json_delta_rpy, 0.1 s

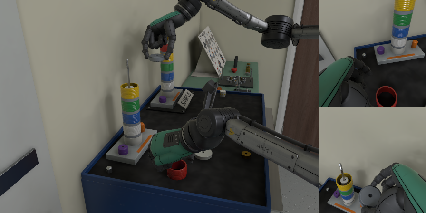R 636 -42 259, 1 50 -87, 100 -4 -1, 28, tips 15 17 124, 16 76 125, 6 45 62, -10 42 56, -22 42 51. L 542 178 65, 5 -50 -87, -100 -10 0, 49, tips 15 -3 125, 15 -90 126, 6 -44 74, -10 -40 66, -21 -39 60. Base. Camera 399 733 461, 26 -87 -41, -96 -28 -3

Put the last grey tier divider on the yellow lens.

{"right": {"position": {"x": 13.4, "y": 12.3, "z": 9.6}, "grip": 0.13}}
